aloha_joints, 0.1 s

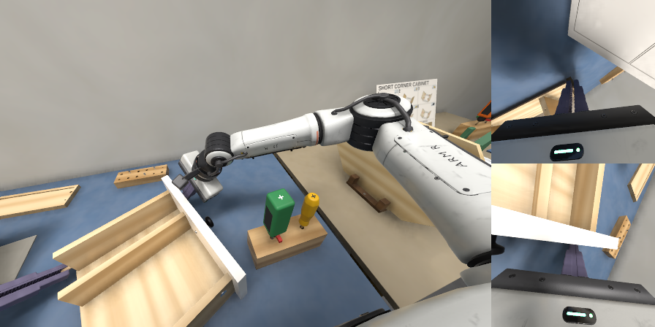R joints 95 21 -106 95 -101 44 141, 532 57 50, 32 46 -83, 78 37 51, 0. L joints 75 101 -104 113 -29 33 -114, 404 342 35, 52 -65 -55, 85 40 34, 6. Torso joints 290. Base. Camera 151 -26 469, 73 -23 -64, -30 -95 0
[1.317, 1.771, -1.824, 1.964, -0.506, 0.583, -1.988, 0.05, 1.664, 0.366, -1.842, 1.664, -1.759, 0.772, 2.465, 0.00, 0.290, 0.000, 0.000, 0.000]

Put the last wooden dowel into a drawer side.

[1.318, 1.764, -1.826, 1.971, -0.499, 0.575, -1.998, 0.00, 1.661, 0.358, -1.841, 1.669, -1.759, 0.765, 2.473, 0.00, 0.290, 0.000, 0.000, 0.000]
